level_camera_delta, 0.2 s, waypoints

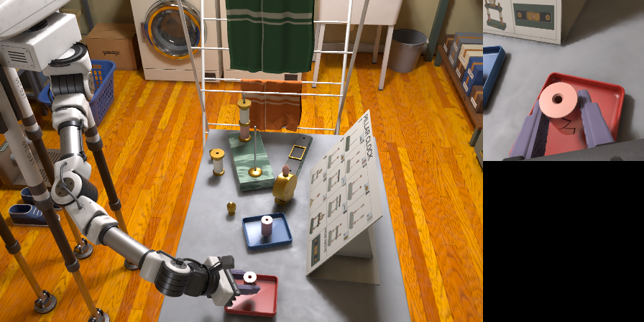R 3 942 624, 76 57 31, 38 0 -92, 31. Camera 1005, -1 66 75, 100 2 0

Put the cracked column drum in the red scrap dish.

R499512501500500500469
